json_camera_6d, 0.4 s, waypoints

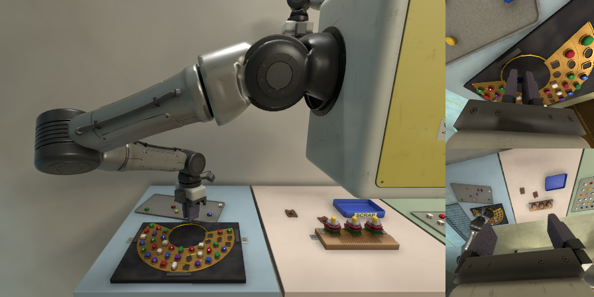R 254 -328 814, -1 97 25, 100 0 2, 94. L -101 209 736, -1 97 26, 68 19 -70, 13. Camera 456, 1 -97 -25
{"right": {"position": [0.254, -0.328, 0.814], "rotation": [-0.021, -0.253, 0.967, 1.000, 0.001, 0.022], "gripper": 0.094}, "left": {"position": [-0.101, 0.209, 0.736], "rotation": [0.729, -0.169, 0.664, 0.685, 0.194, -0.703], "gripper": 0.013}}

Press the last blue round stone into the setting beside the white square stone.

{"right": {"position": [0.254, -0.328, 0.814], "rotation": [-0.021, -0.254, 0.967, 1.000, 0.000, 0.022], "gripper": 0.094}, "left": {"position": [-0.048, 0.234, 0.680], "rotation": [0.596, -0.202, 0.777, 0.803, 0.159, -0.574], "gripper": 0.000}}
